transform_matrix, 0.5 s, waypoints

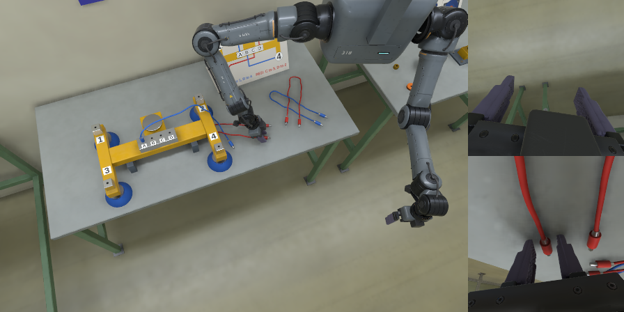R 176 -336 20, 3 45 -89, -100 7 0, 34. L 618 177 136, 0 0 -100, 0 -100 0, 94. Base. Camera 911 -497 1335, -43 1 -90, 1 100 1
right matrix: -0.068 -0.997 0.029 0.176 -0.892 0.074 0.447 -0.336 -0.448 0.005 -0.894 0.020; gripper: 0.034
left matrix: 1.000 0.000 0.000 0.618 0.000 -1.000 0.000 0.177 0.000 0.000 -1.000 0.136; gripper: 0.094
base: 0.000 0.000 0.000

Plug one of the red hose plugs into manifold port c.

right matrix: -0.067 -0.997 0.030 0.177 -0.894 0.074 0.442 -0.335 -0.443 0.003 -0.897 0.020; gripper: 0.000
